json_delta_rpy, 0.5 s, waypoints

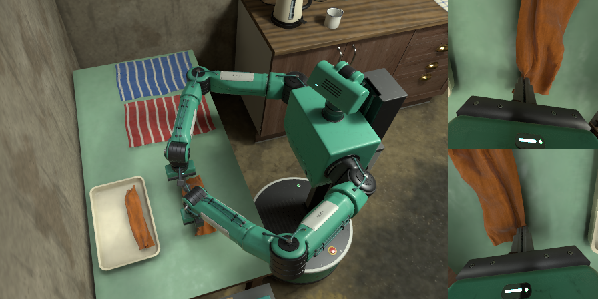R 613 -76 833, 0 2 -100, 100 -2 0, 2. L 600 117 835, -1 -5 -100, -100 2 1, 2. Base. Camera 721 729 2139, -20 -56 -80, -95 31 2

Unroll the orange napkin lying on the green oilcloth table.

{"right": {"position": {"x": -81.4, "y": 1.0, "z": 142.4}, "rotation": {"roll": 0.0, "pitch": 0.1, "yaw": 0.0}, "grip": 0.01}, "left": {"position": {"x": -71.5, "y": 1.9, "z": 141.8}, "rotation": {"roll": 0.0, "pitch": 0.1, "yaw": 0.0}, "grip": 0.00}, "base": {"forward": -0.1, "left": 0.1, "turn_left": 0.0}}
